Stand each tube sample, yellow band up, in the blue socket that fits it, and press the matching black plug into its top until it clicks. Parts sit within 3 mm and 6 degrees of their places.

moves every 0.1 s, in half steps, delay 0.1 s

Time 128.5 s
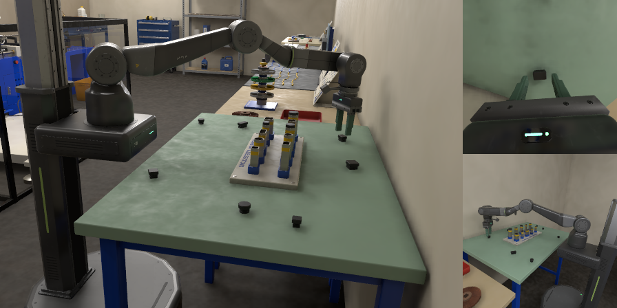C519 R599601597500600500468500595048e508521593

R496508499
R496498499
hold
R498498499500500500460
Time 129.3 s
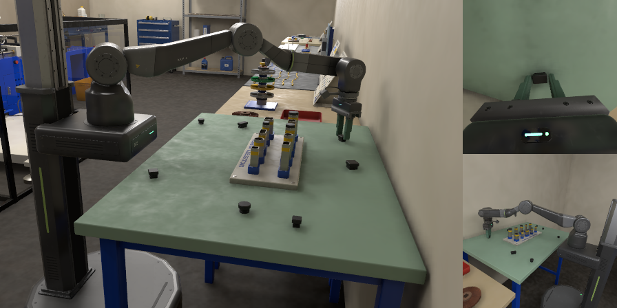C519 R599604597500600500469500595029e509523593

hold
R497496497
R495476492
R489456485500504500500
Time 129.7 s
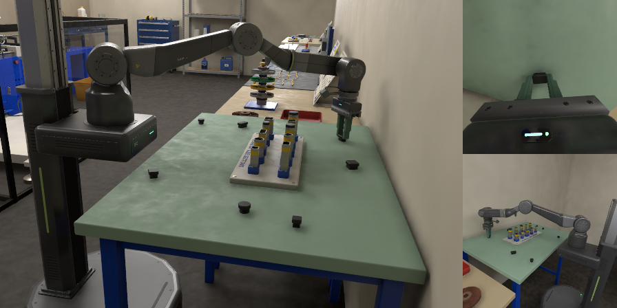C519 R599602596500600500469500595029e509521593

R476442467500508500500
R462436447500510500500
R453436433500512500500
R447440424500514500500
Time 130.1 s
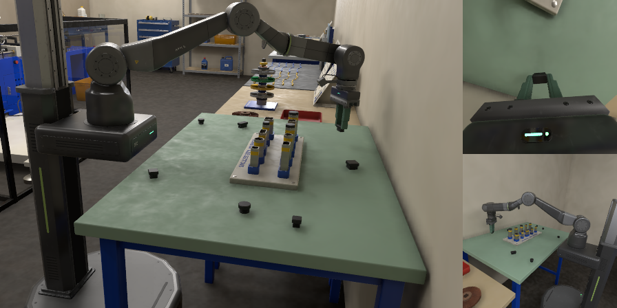C519 R592590586500600500475500597029e504502587

R444446421500514500500
R443452419500514500500
R442460416499512502500
R440466415499512502500
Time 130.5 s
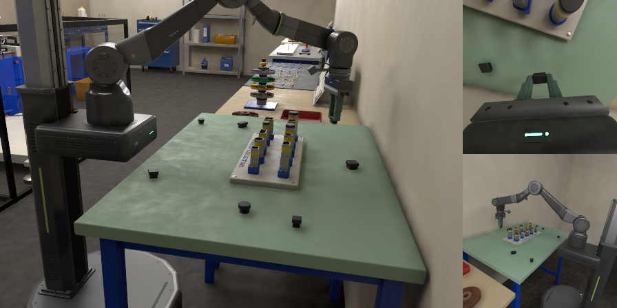C519 R582581572501600500484500599029e498488580

R441472413500514500500
R439476413500514500500
R437480412499514502500
R437484412500514500500
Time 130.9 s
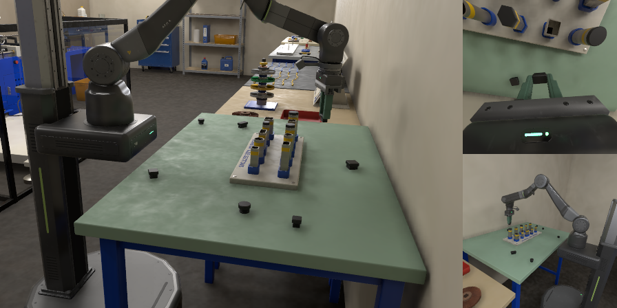C519 R570575553500600500494500600029e490475571

R440486411500514500500
R440488411500512500500
R437492412499512502500
R437496412499514502500
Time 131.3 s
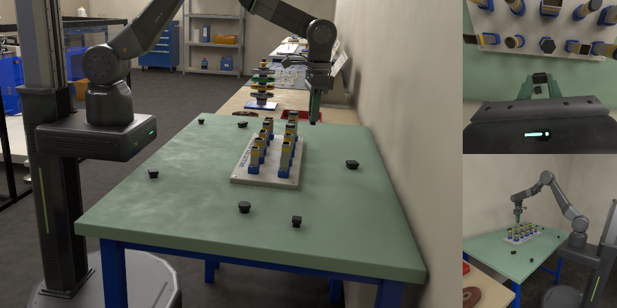C519 R557573534500600500504500600029e482467561

R437498412500514500500
R439500413500514500500
R442500416500512500500
R447504424500510500500
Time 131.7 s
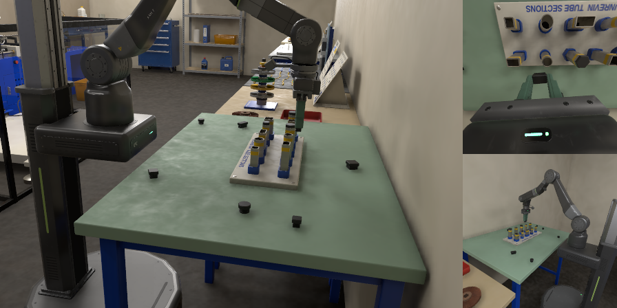C519 R543573512500600501515499599029e475463549

R458508441498510499500
R471508459
R484504481499504502500
hold
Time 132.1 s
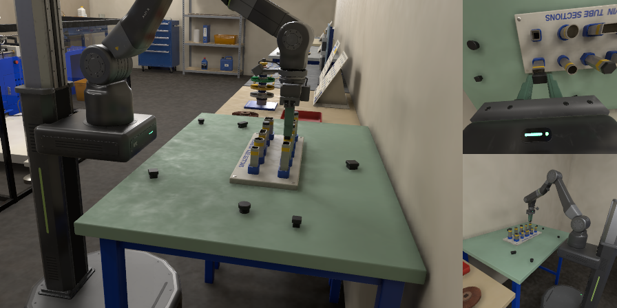C519 R537575503500600500520500598029e473462544

hold
hold
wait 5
R497508503
R497518503
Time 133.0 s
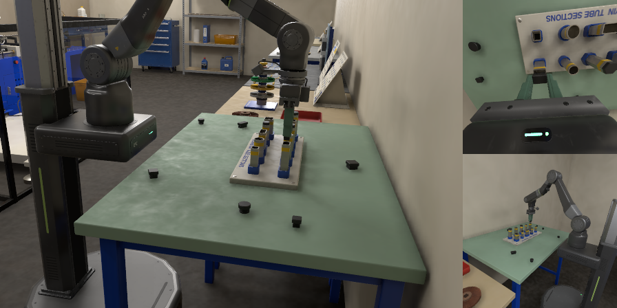C519 R536575503500600500520500598029e473463544

R497520501
R498516499
R497516501
R499520502
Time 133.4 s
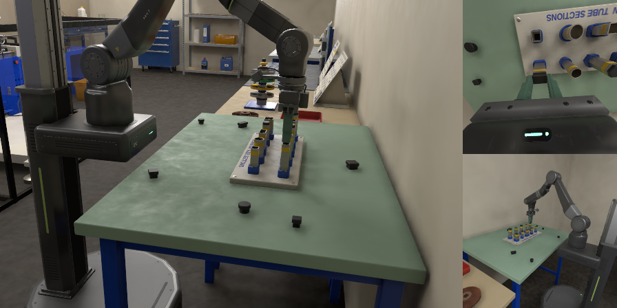C519 R536579503500600500520500598029e475464544

R499516502
R497516501
hold
R497514501
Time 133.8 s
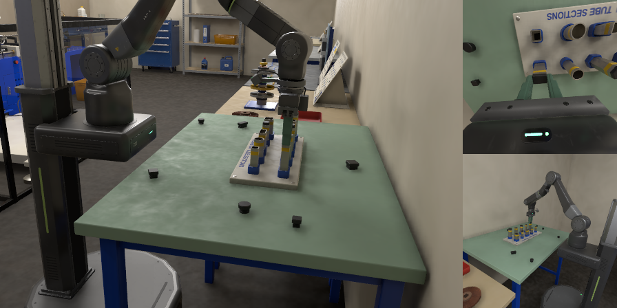C519 R536580503500600500520500598029e475465543

R497500501
R497488501
R497484503
hold
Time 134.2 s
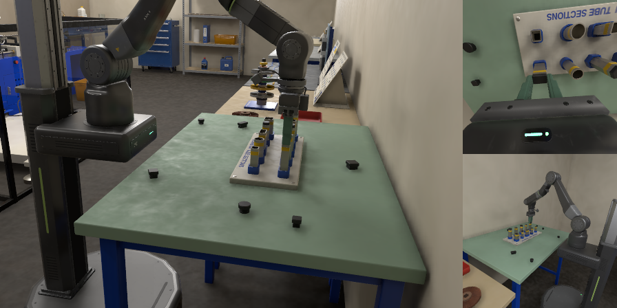C519 R536579503500600500520500598029e475464544

hold
R499498502
hold
R499506502
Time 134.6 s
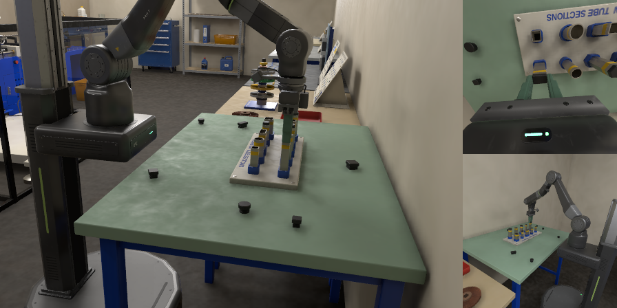C519 R536579503500600500520500598029e474464544

R497512501
hold
hold
R499500502500500500517
hold
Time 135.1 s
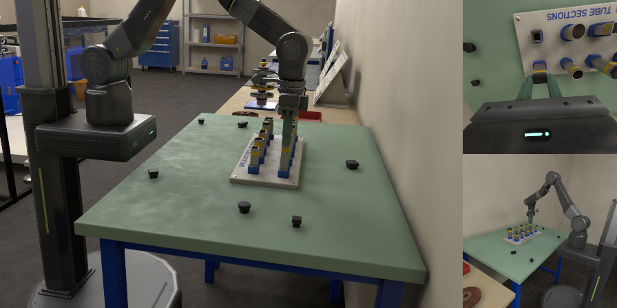C519 R536580503500600500520500598029e475465544

hold
hold
hold
hold
R497494501
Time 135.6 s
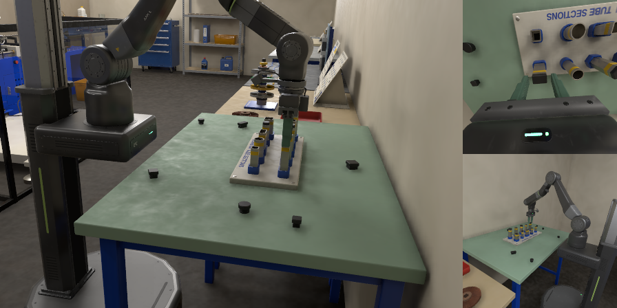C519 R537581503500600500520500598046e475465544

R496478499
R490462492
R476462467
R462474443
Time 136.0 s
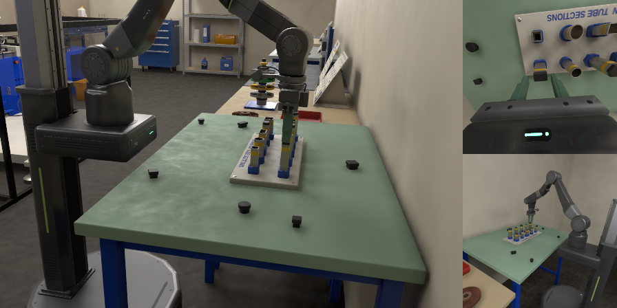C519 R535575502500600500520500598046e472462543

R454488425
R450496419
R448506418
R449514421
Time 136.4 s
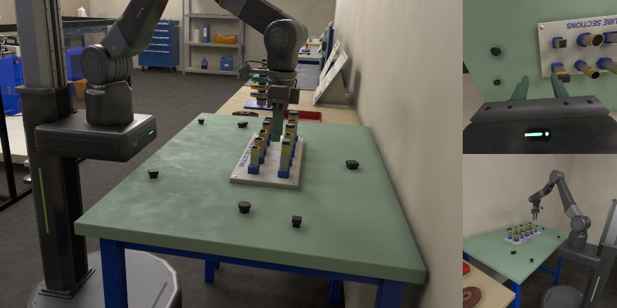C519 R527573487500600500520500598046e468462537

R450524423
R451534426
R455548432
R461558438
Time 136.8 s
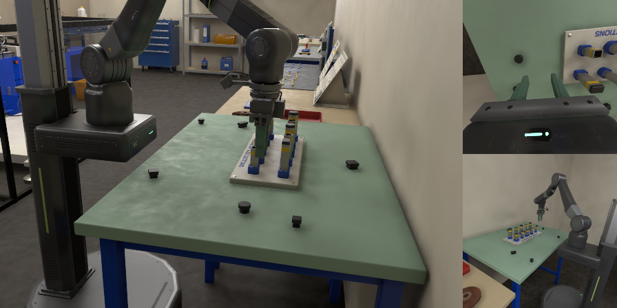C519 R517578470500600501520499598046e466465526

R468568454
R476568467
R484558479
R492542488
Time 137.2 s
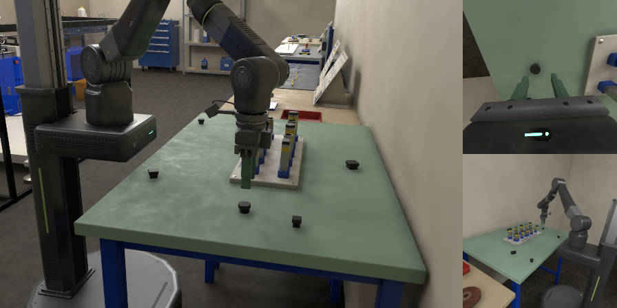C519 R510594459500600501520499598046e469475515

R495520496
R497504501
hold
hold
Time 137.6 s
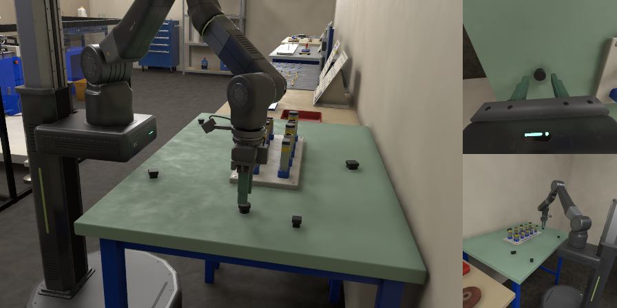C519 R509598458500600500520500598046e470477513

R499518502
R499534502
R499528502
hold
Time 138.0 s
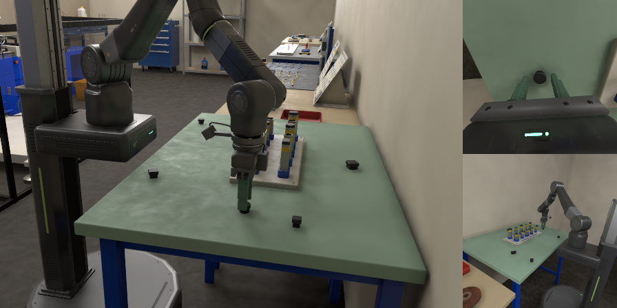C519 R509603457500600500520500598046e471479512

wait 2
R499498502500500500460
R499498502500500500460
R499498502500500500460
hold
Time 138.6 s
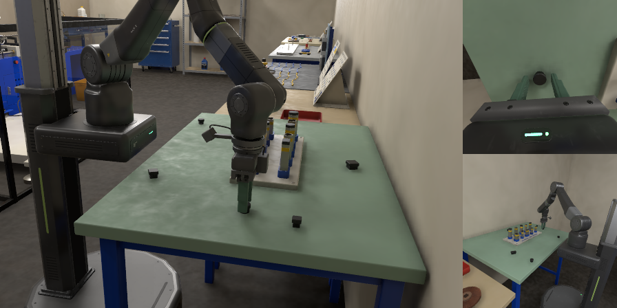C519 R509604458500600500520500598040e471480512

R497498501498500499460
hold
R499494504
R500478511
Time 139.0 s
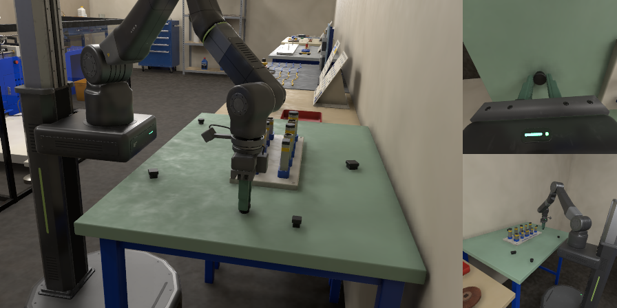C519 R509603457500600500520500598026e471480512

R501456520502500501500
R504438540
R509428561
R513430580
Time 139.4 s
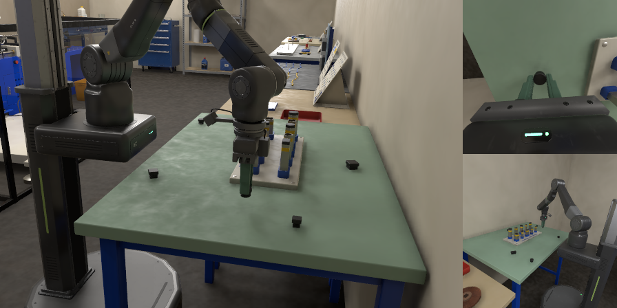C519 R510592465500600500520500598026e468471520

R515438591500500500500
R515450600
R517460607
R516470609
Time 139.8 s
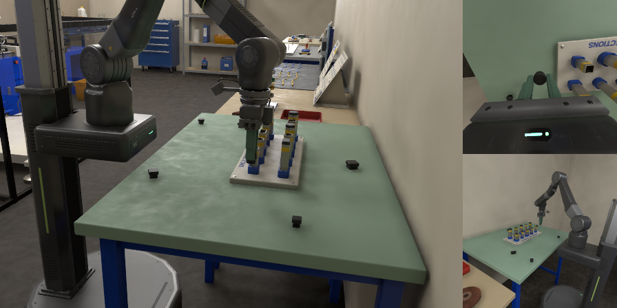C519 R513582483500600500520500598026e465462531

R518478612
R518486612
R518492612
R516498604
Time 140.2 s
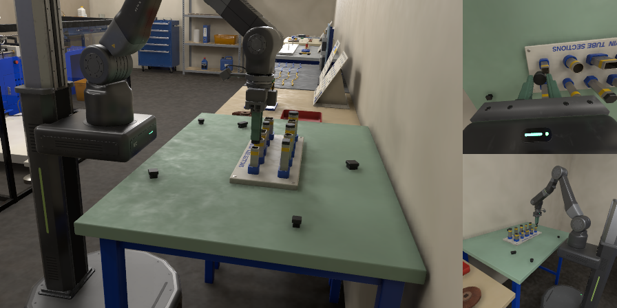C519 R517578507500600500521500598026e463455545

R515504596
R512508575501500498500
R508510552
R503506527
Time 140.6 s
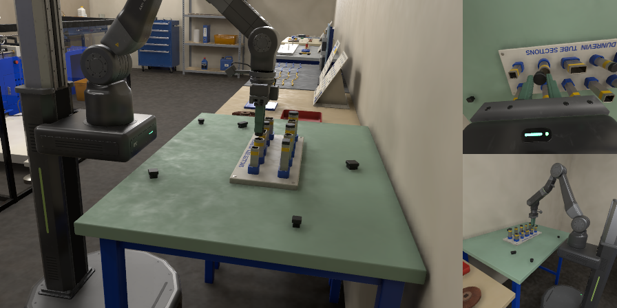C519 R520579525500600500520500598026e464453555

hold
hold
hold
hold
R498506499
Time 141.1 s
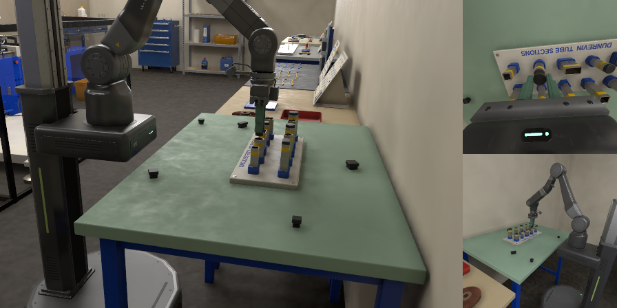C519 R521580527500600500521500598026e464453556

R498514499
R498518499
R500514500
R497516501
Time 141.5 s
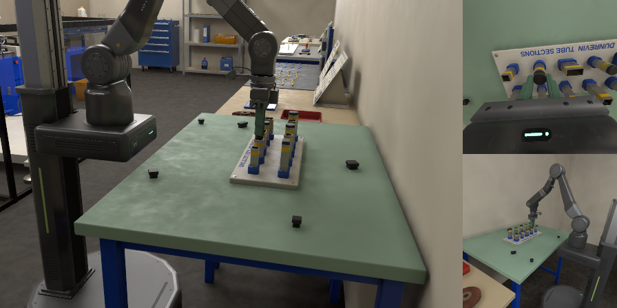C519 R521582527500600500521500598026e466454556

R497520501
R497518501
R497514501
R497514501
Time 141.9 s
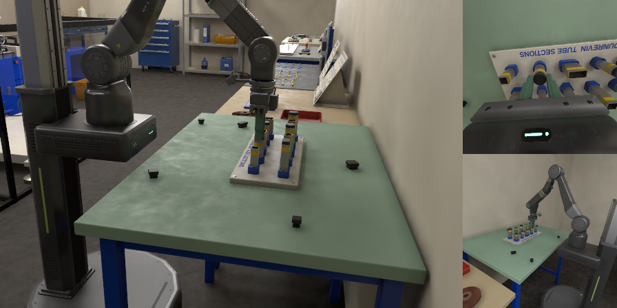C519 R521585527501600500520500598026e468456556

R497512501
R497498501
R497486501
R497482501
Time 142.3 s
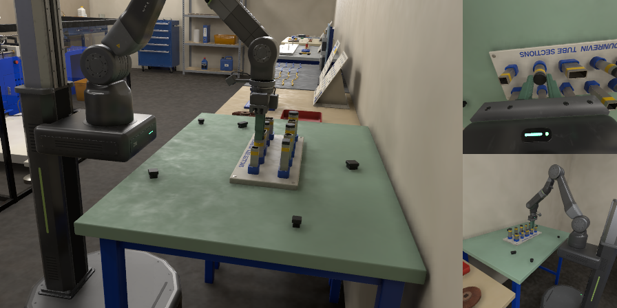C519 R521585527500600500521500598026e468456556

hold
hold
hold
R497506501
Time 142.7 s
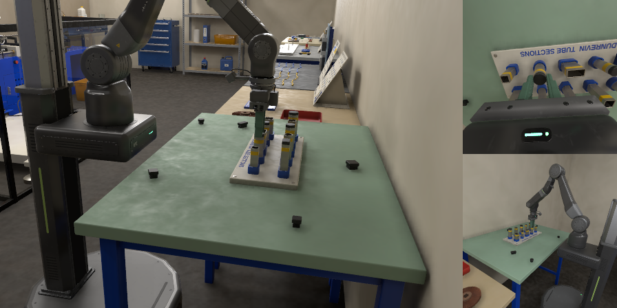C519 R521583527500600500520500598026e466455556

R497512501
R497510501
hold
hold
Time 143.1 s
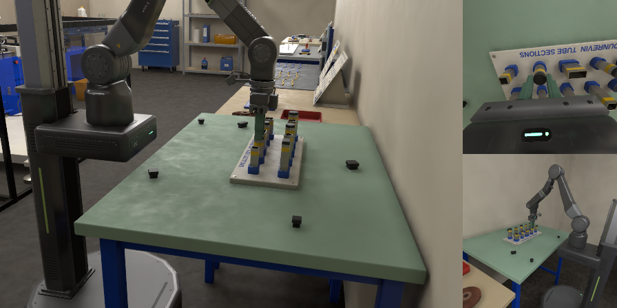C519 R521585527500600500520500598026e468456556

R498498499500500500520
hold
R499498502
R499498502
R499496502
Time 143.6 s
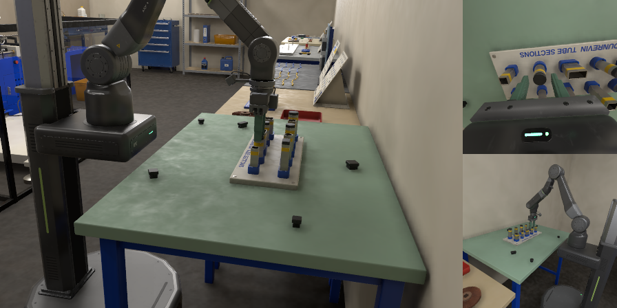C519 R521585527500600500520500598046e468456556

R506482500500498500500
R518466503500496500500
R544458504500494500500
R568462507500490500500
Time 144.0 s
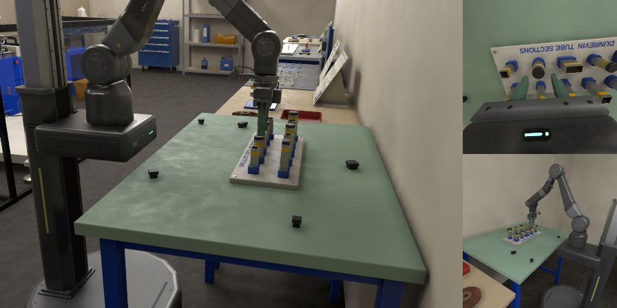C519 R524580527500600500519500598046e466455556

R586472505500488500500
R594482506500488500500
R599492505500486500500
R599500505500486500500
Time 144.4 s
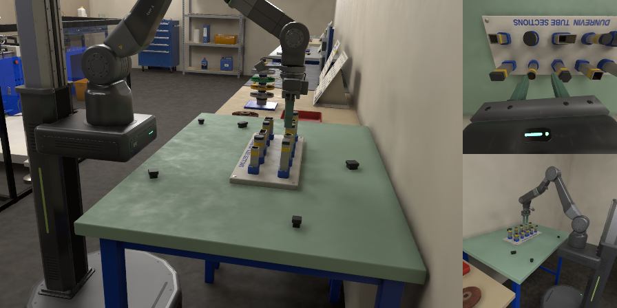C519 R543575528500600500510500600046e473460557

R599506505501488498500
R599512505501488498500
R596520507501486498500
R592530505498486499500
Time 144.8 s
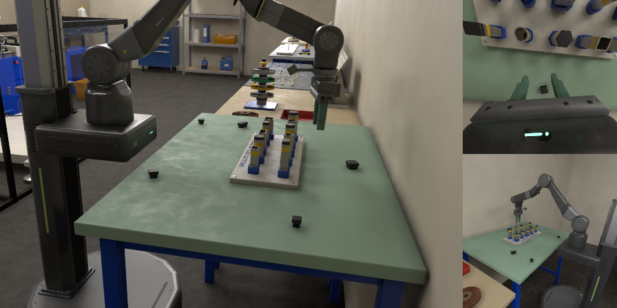C519 R567578530500600501499499600046e490476557

R586542505498488499500
R580554505501488498500
R565562503501488498500
R551564502501488498500
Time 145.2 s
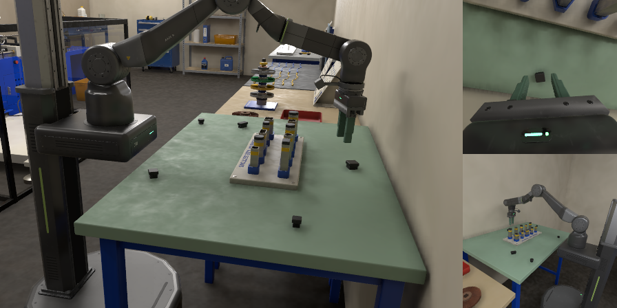C519 R583587531499600500491500600046e499491558

R533556502501492498500
R519542501499494497500
R506522500
hold
